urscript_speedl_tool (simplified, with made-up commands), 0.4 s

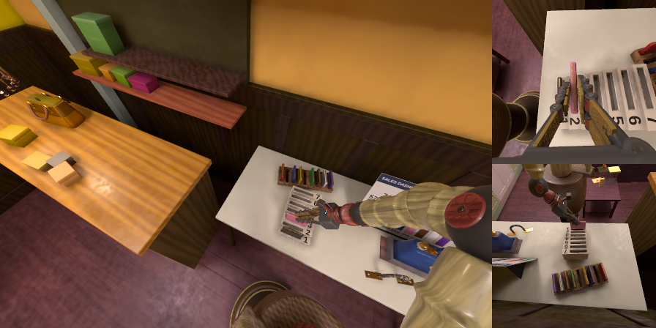R 249 801 280, -53 82 24, 41 0 91, 12. Camera 971, 0 81 59, 100 0 0

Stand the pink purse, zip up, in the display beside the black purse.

speedl(in_tool([-0.032, -0.009, 0.037, 0.01, -0.01, -0.04]), a=5)
rq_move(239)
